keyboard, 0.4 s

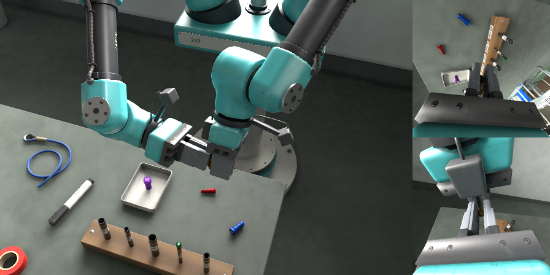R -3 592 468, 90 14 -40, -32 -40 -86, 13. L 31 605 449, -16 91 -38, -32 -41 -85, 9. Camera 788, 0 75 66, 100 0 0

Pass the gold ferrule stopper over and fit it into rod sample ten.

R> x13 L> z23
